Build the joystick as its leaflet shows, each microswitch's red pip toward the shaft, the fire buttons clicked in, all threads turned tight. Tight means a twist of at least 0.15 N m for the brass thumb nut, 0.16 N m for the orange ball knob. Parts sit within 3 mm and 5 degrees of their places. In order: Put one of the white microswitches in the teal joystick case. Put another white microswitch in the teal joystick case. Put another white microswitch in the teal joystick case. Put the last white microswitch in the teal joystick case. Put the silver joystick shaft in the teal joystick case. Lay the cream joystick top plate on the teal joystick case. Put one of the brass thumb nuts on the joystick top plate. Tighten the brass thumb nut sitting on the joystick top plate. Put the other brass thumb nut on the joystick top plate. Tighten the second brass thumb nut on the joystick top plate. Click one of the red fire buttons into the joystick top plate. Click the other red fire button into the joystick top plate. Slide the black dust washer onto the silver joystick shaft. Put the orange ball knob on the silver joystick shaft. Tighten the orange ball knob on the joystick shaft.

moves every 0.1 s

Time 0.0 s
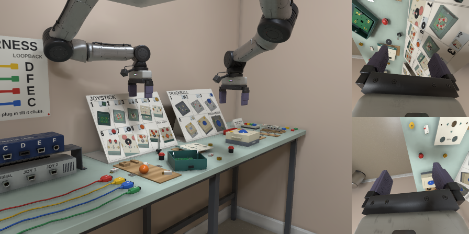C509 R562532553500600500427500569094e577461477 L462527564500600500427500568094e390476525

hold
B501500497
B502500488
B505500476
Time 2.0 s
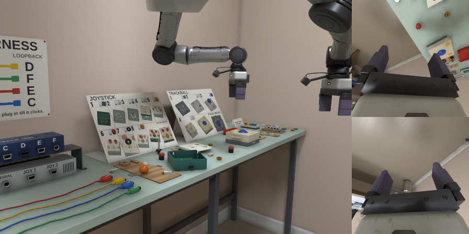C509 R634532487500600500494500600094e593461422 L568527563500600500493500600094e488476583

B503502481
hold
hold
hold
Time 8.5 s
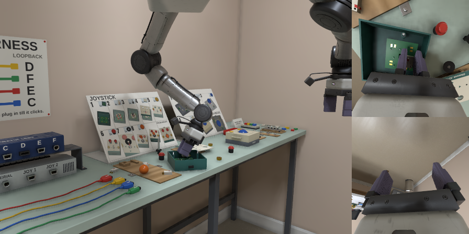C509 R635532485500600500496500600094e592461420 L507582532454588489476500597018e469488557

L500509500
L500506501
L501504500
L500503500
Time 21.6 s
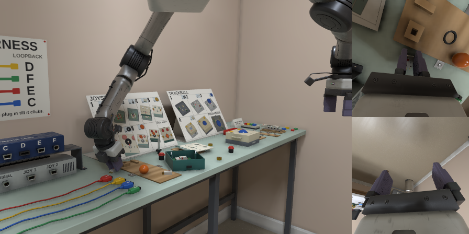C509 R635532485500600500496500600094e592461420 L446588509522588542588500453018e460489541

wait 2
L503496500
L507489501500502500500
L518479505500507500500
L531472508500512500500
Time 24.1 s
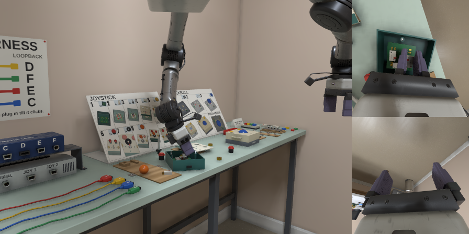C509 R635532485500600500496500600094e592461420 L514578523546588511523500403018e496482579

L498503500
L497506500
L495510499499499500500
L495511499
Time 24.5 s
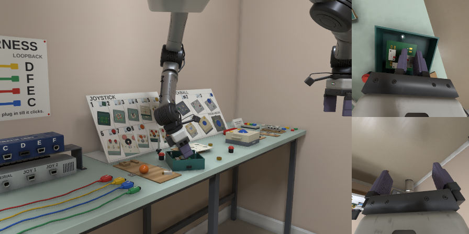C509 R635532485500600500496500600094e592461420 L513581523546588511524499403018e496483577

L497511500
L500509500
L501507500
L500505500
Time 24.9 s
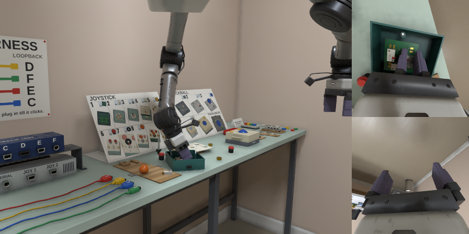C509 R635532485500600500496500600094e592461420 L512584523546588511524499403018e495485575

hold
hold
L500500500500500500510
L500500500500500500503
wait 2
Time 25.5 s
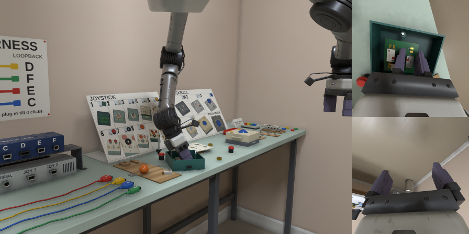C509 R635532485500600500496500600094e592461420 L512584523546588511524499403028e495485575

hold
hold
hold
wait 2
L500497500
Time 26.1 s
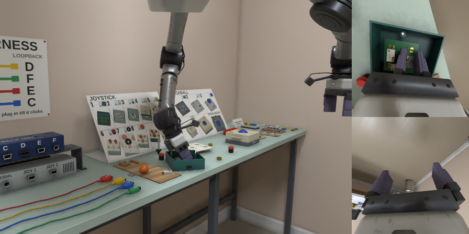C509 R635532485500600500496500600094e592461420 L512584523546588511524499403021e495485575

L499492499
L496484494500501500500
L492477486500502500504e499496504
L485477473500504500500
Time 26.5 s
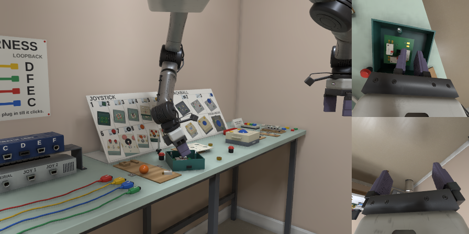C509 R635532485500600500496500600094e592461420 L510577519546588510522499402021e495483577

L480483463500506500500
L475494456501507500500
L476505458501507500500
L481513466500506500500
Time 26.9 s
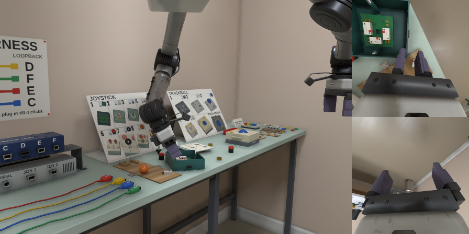C509 R635532484500600500496500600094e592461420 L500576502547588506513500401025e490489568

L487515477500504500500
L493513488
L497509494
hold
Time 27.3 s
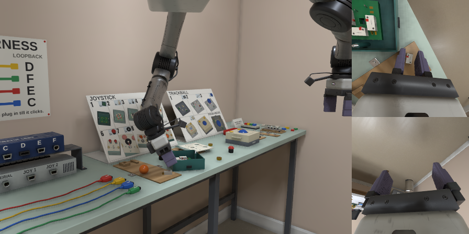C509 R635532485500600500496500600094e592461420 L498581498547588505510500401025e488493561

hold
L500500500
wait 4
L500503499
L500507499500501500500
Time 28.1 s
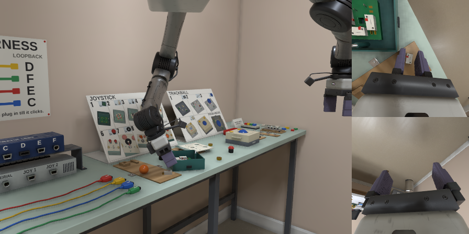C509 R635532485500600500496500600094e592461420 L498581498547588505510500401025e488493561

L501512498
L501515499500501500486
L500513499
L499508500
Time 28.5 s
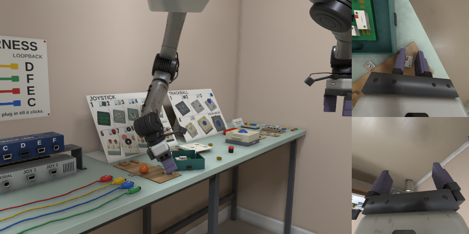C509 R635532484500600500496500600094e592461420 L498586497547588504509500400025e489495558

L499504501
hold
hold
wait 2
L500497501
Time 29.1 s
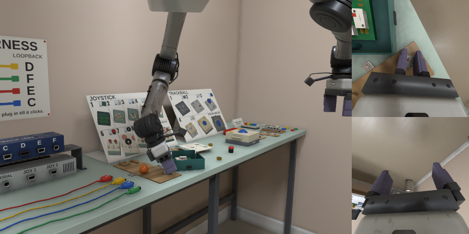C509 R635532485500600500496500600094e592461420 L498587497547588504509500400018e489495557

L501491503500497500500
L504479508500490500500e499493512
L507470514500481500500
L511469522500470500500
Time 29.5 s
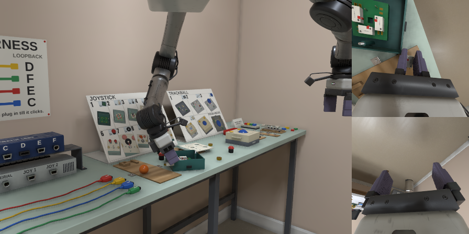C509 R635532485500600500496500600094e592461420 L500578501545588513528500404018e488492562

L513473529500460500500
L515480533501455500500
L515488534501453499500
L515495534501452499500
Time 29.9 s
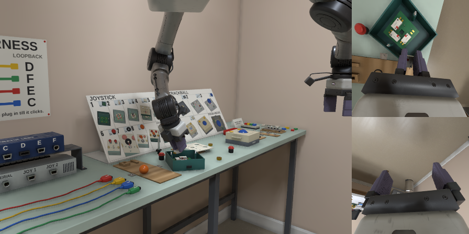C509 R635532485500600500496500600094e592461420 L506571515528588537580500440018e483488566

L514499533501452500500
L514503531500453500500e498499501
L513508529500456500500
L510512525501463500500
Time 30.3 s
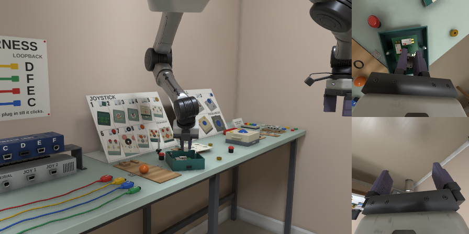C509 R635532485500600500496500600094e592461420 L512573527499588547600500501018e481487567

L508514518500471500500
L505512510500482500500
L503508505500491500492
hold
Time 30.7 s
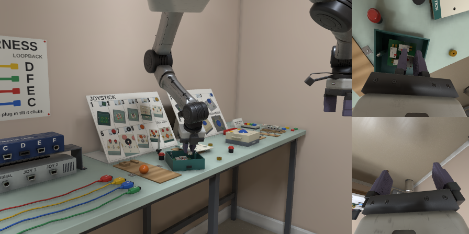C509 R635532485500600500496500600094e592461420 L513577531488588546597500525018e481488565

L500501500
L500500500500500500500
hold
L500500500
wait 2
L500504500
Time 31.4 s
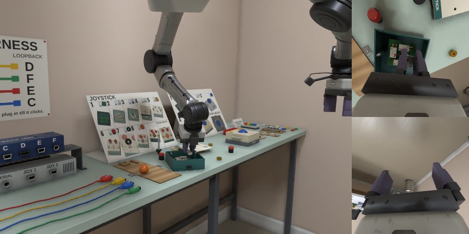C509 R635532485500600500496500600094e592461420 L513577531488588546597500525017e481488565

L500507500
L500511500501500500500
L500512501
L500512500
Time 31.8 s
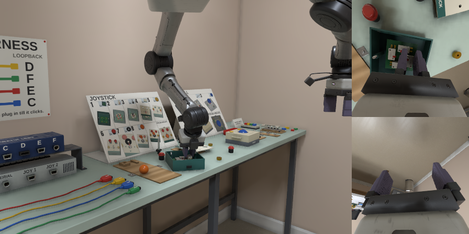C509 R635532485500600500496500600094e592461420 L513582532488588547597500525017e482490563

L500509500
L500507500
L500505500
hold
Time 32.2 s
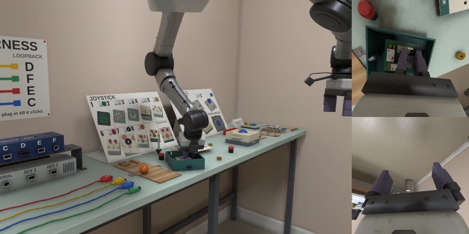C509 R635532485500600500496500600094e592461420 L513584532488588547597500525018e483491561

hold
hold
L500500499
hold
L500500500
hold
L500500500500500500510
L500500500500500500503
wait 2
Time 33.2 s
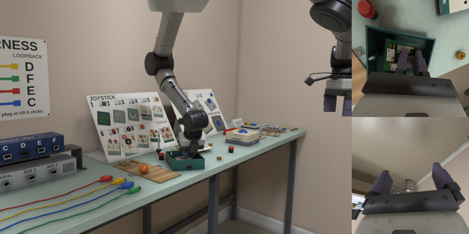C509 R635532485500600500496500600094e592461420 L513584531488588547597500525023e483491561

hold
hold
hold
L500497500
L500492500
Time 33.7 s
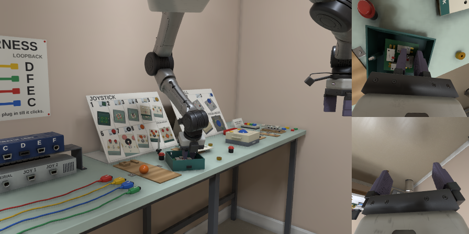C509 R635532485500600500496500600094e592461420 L513584531488588547597500525020e482491561

L500485501
L498479502500501500500
L494475507498503500500
L488474514495505499510
